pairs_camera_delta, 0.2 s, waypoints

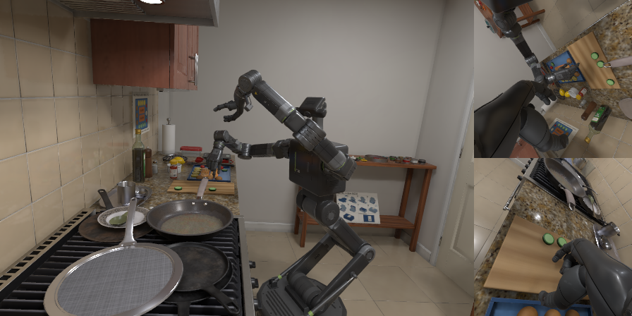R -114 87 1589, -5 97 22, -27 20 -94, 40, tips 15 9 124, 15 84 125, 7 43 74, -10 40 66, -21 39 59. L -67 -192 1259, -87 27 41, -49 -35 -80, 66, tips 15 -6 124, 24 -88 125, 6 -87 126, -10 -40 66, -22 -39 60. Base. Camera 1417, 6 -97 -22

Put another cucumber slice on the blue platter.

R: position x=-7 y=+13 z=-56 rotation rx=-0.2 ry=+3.1 rz=+1.3 grip=+1 thumb thumb_x=+0 thumb_y=+0 thumb_z=+0 index index_x=+0 index_y=+0 index_z=+0 middle middle_x=+0 middle_y=+0 middle_z=+0 ring ring_x=+0 ring_y=+0 ring_z=-1 little little_x=+0 little_y=+0 little_z=+0 | L: position x=+0 y=+0 z=+1 rotation rx=+0.1 ry=-0.3 rz=+0.0 grip=+1 thumb thumb_x=+0 thumb_y=+0 thumb_z=+1 index index_x=-1 index_y=+1 index_z=+1 middle middle_x=+0 middle_y=+0 middle_z=+0 ring ring_x=+0 ring_y=+0 ring_z=+0 little little_x=+0 little_y=+0 little_z=+0 | base forward=+1 left=+0 turn_left=+0.0
